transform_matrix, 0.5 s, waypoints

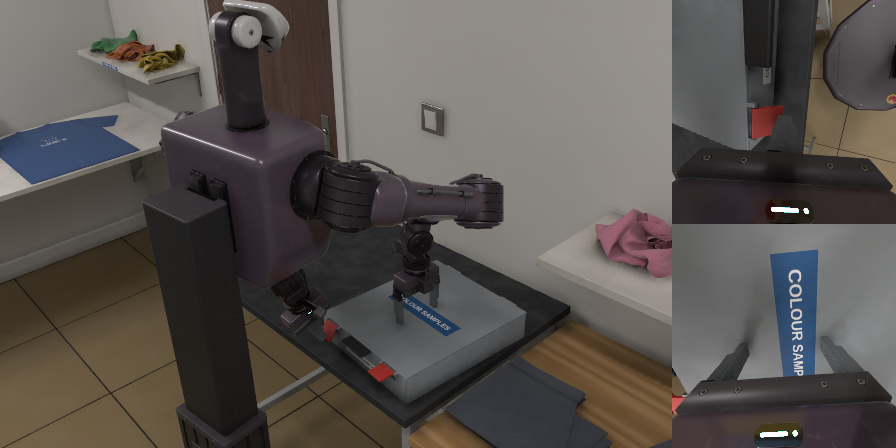R 447 -74 89, 0 0 -100, 98 -20 0, 100. L 253 76 59, 37 -8 -93, -91 18 -38, 0. Base. Camera -712 -973 1137, 62 62 -48, 68 -73 -6
right matrix: 0.197 0.980 0.000 0.447 0.980 -0.197 0.000 -0.074 0.000 0.000 -1.000 0.089; gripper: 0.100
left matrix: -0.199 -0.907 0.370 0.253 -0.980 0.183 -0.077 0.076 0.002 -0.378 -0.926 0.059; gripper: 0.000
base: 0.000 0.000 0.000

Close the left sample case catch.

right matrix: 0.197 0.980 0.001 0.447 0.980 -0.197 0.000 -0.075 0.000 0.001 -1.000 0.081
left matrix: -0.198 -0.878 0.435 0.266 -0.980 0.177 -0.088 0.074 0.000 -0.444 -0.896 0.046; gripper: 0.002
